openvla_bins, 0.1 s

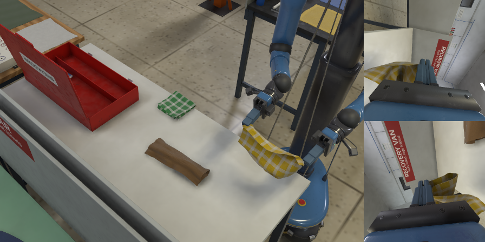R 238 8 1408, -65 69 -32, 16 53 83, 3. L 425 134 1294, -73 63 -27, -17 -54 -82, 2. Base. Camera 1305, 3 -69 -72

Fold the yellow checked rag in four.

128 128 128 128 128 128 0 128 128 128 128 128 128 3 123 129 128
